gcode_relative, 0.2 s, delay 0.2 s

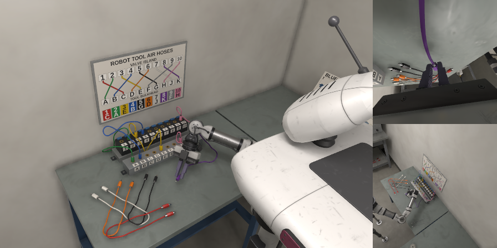R 668 82 53, -34 49 -80, -82 -57 0, 14. Base. Camera -142 542 1025, 69 -41 -60, -47 -88 6

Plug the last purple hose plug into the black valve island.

G91 G1 X24.1 Y-15.6 Z34.5 A-8.7 B-7.6 C8.4 S0.2
